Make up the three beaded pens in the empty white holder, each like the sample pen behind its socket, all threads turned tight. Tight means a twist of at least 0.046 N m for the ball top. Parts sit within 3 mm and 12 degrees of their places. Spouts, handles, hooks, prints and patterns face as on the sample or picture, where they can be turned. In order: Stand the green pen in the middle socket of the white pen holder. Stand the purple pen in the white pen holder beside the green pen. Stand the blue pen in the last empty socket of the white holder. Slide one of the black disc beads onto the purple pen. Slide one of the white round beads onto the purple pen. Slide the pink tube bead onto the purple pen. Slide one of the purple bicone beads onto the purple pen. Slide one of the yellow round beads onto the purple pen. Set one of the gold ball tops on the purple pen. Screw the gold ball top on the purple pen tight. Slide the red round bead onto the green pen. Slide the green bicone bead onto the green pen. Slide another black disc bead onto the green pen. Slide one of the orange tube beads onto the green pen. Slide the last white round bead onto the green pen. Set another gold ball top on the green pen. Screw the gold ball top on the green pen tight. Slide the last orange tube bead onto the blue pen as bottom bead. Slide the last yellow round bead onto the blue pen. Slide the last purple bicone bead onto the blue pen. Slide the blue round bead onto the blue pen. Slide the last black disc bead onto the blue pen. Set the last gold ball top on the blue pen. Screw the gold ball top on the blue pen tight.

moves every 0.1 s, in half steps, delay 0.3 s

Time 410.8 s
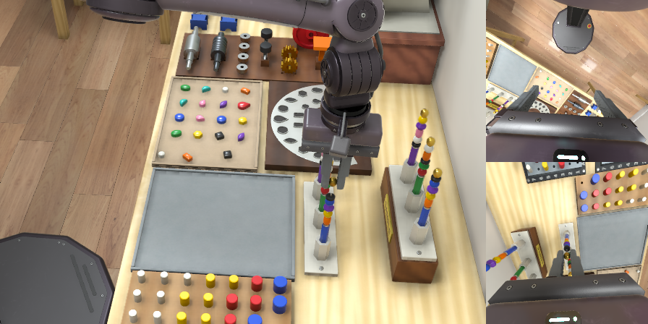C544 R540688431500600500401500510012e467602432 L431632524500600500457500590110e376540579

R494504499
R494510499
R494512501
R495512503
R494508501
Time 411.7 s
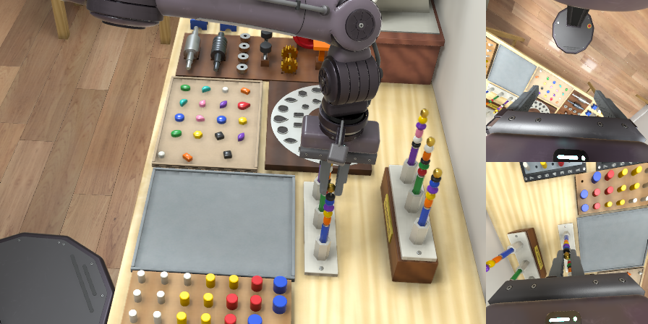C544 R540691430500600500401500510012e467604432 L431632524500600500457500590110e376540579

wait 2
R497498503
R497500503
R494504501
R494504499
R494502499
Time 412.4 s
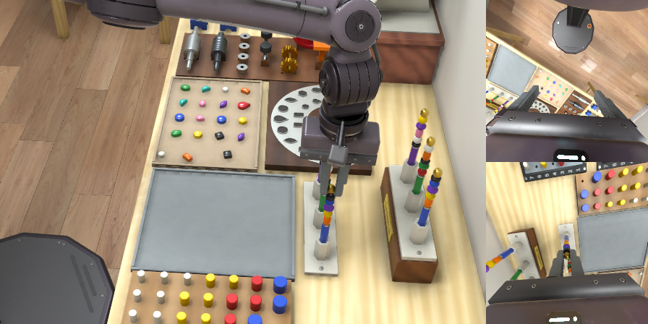C544 R540692431500600500401500510012e467604433 L431632524500600500457500590110e376540579

R494502501
R494502501
hold
hold
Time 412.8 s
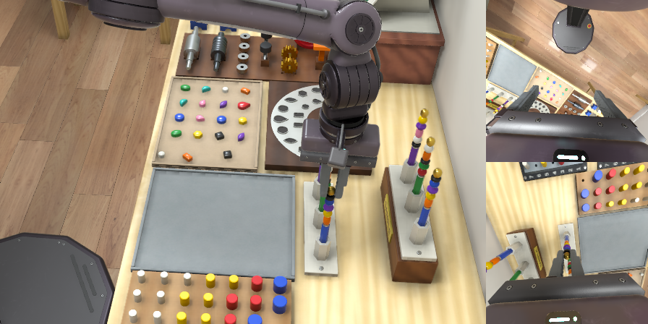C544 R540693430500600500401500510012e467605433 L431632524500600500457500590110e376540579

hold
R494500501500540500500
R494500501500580500500
R494500501500592500500
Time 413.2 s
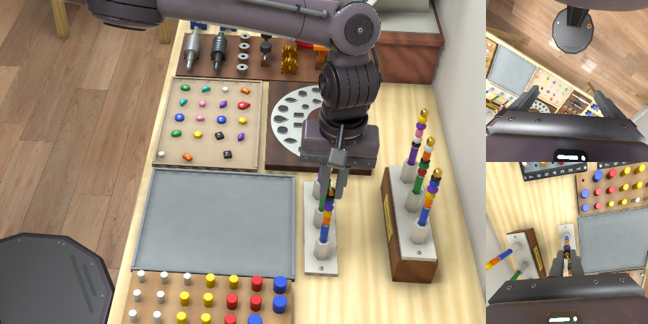C544 R540693431500600499401500515012e467605433 L431632524500600500457500590110e376540579

R492500500500592500500
R492500500500592500500e502504508
R492500502500594500500e502496508
R492500502500594500500e504504509
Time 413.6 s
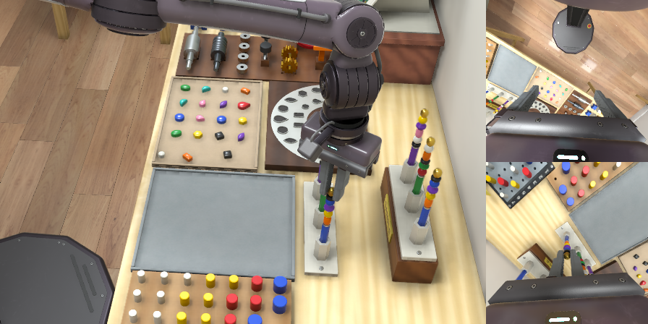C544 R540693430500600499427500569012e467608433 L431632524500600500457500590110e376540579

R492500502500592500500e505510511
R492500502500592500500e504504509
R492500502500594500500e504506509
R494500501500594500500e506504509
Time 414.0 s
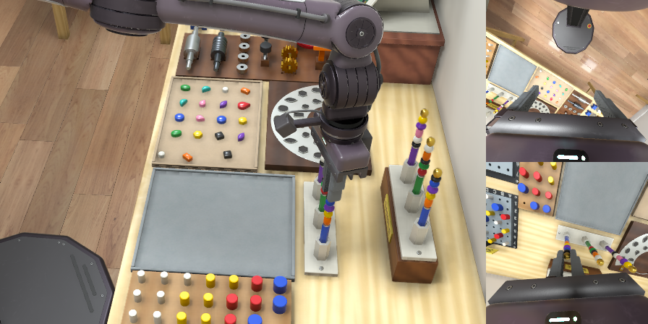C544 R540693430500600499490501599012e467607433 L431632524500600500457500590110e376539579

R494500499500592500510 Le503502497
R492500502500592500500
R494500501500578500500
R494500499500506500500
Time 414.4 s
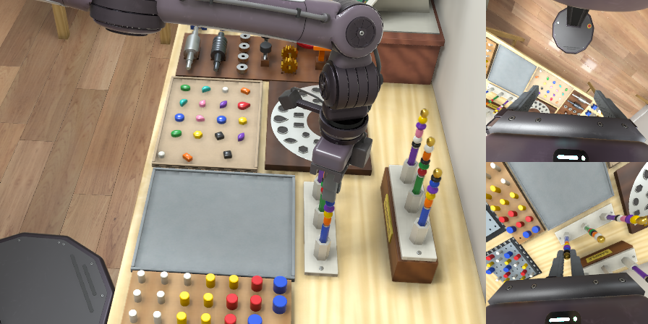C544 R540693430500600499558501582012e467607433 L431632524500600500457500590110e376540579

R492500502500430500500
R494496501502398500500
R494494499500394500500
R492494502500392500500
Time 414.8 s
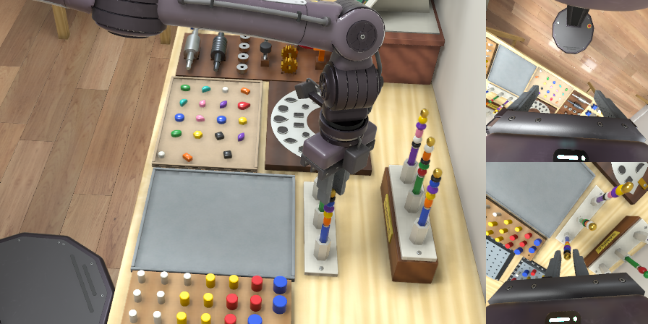C544 R540694430499600500563501578022e467607433 L431632524500600500457500590110e376540579

R494496501500392500500
R494498501500394500500
R494498501500394500500
R494496501502392500500
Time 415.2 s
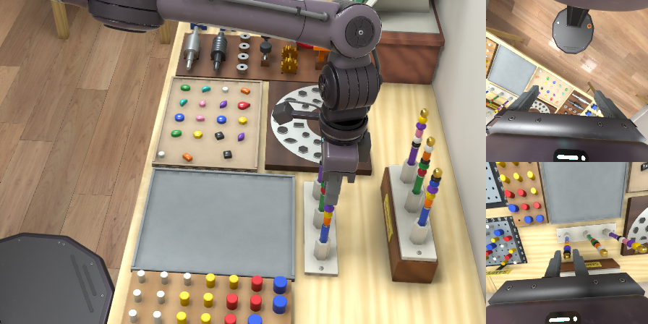C544 R540693430499600499486500599022e467605432 L431632524500600500457500590110e376540579

R496496501502392500500
R496498501500392500500e506506515
R496498501500392500500e508512515
R496498499500394500500
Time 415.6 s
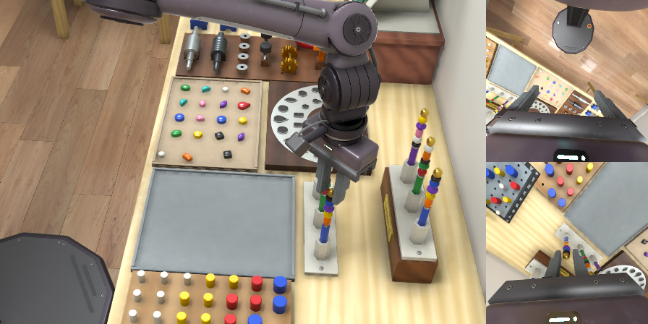C544 R540693430500600500412500547022e467602432 L431632524500600500457500590110e376540579

R494496501500394500500e504504509
R494496501500394500500
R494498501500392500500e506508509
R497496503500392500500e506512509
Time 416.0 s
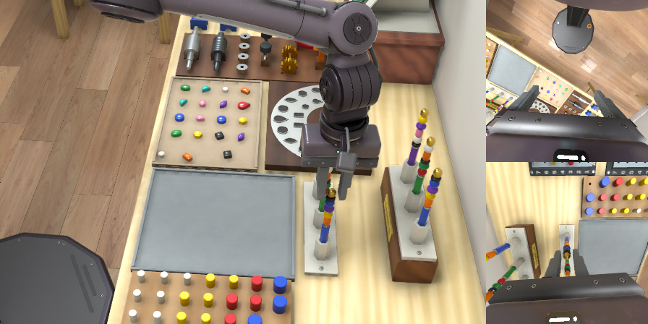C544 R540693430499600500405499468022e467602433 L431632524500600500457500590110e376539579

R494498501500394500500 Le505502495
R494496501502392500500e504504507
R497496503502392500500
R494502499500394500500e504510509
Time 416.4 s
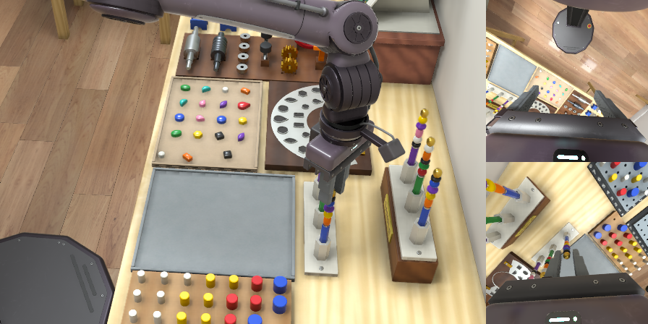C544 R540693430499600499451499413022e467602433 L431632524500600500457500590110e376540579

R495496503500392500500e504508509
R494496501500392500500e504508509
R494496501500392500500
R494498501500392500500e506508507
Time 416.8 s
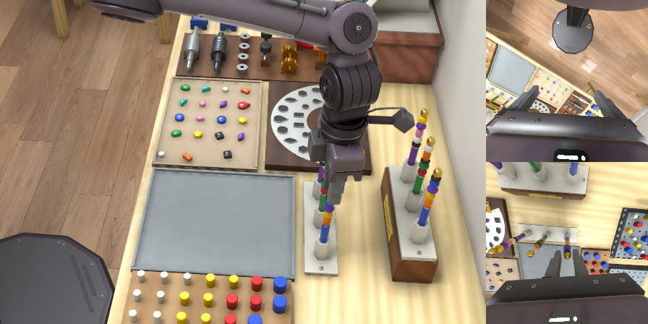C544 R540693430499600499541500409022e467602433 L431632524500600500457500590110e376540579

R494496501502394500485
R492498500500394502500
R494496501500400500500e504496507
R495496503500438500500
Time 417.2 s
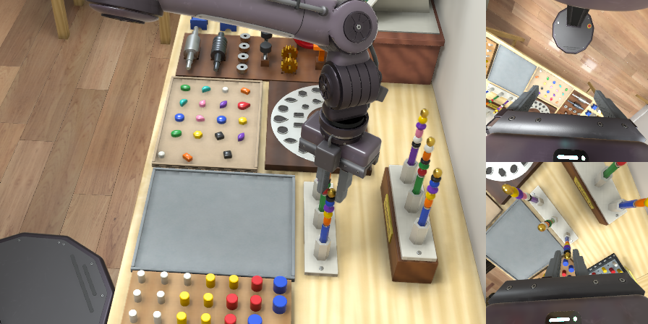C544 R540693430500600500591500459022e467602432 L431632524500600500457500590110e376540579

R494498501500480500500
hold
hold
hold
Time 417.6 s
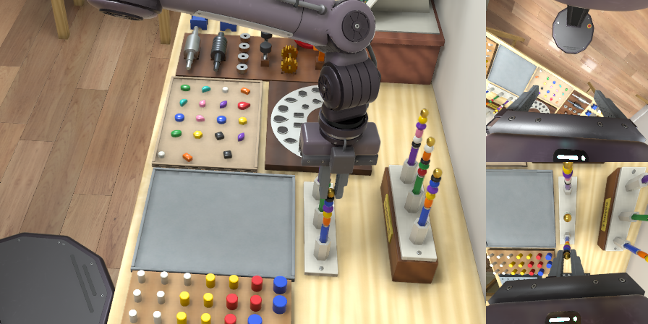C544 R540693430500600499600500506012e467601432 L431632524500600500457500590110e376539579

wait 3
R496498501
hold
hold
R496498501500546500500
R496498501500592498500
R497498503500606498500
